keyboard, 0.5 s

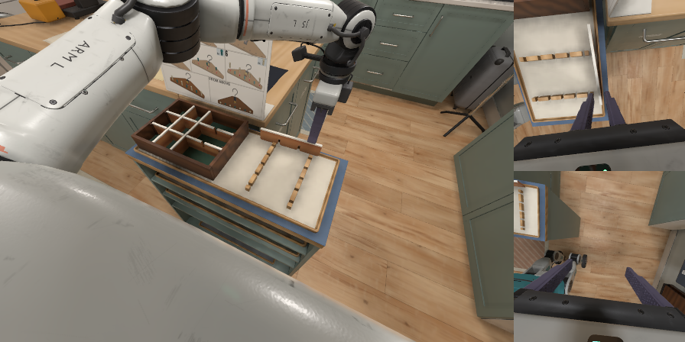R 448 140 -12, 0 100 0, 90 0 -43, 128. L 162 377 403, 0 100 0, 39 0 92, 26. Base. Head 26 54. Camera 461, 0 81 59, 100 0 0

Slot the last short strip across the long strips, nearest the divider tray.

L> f37 w1
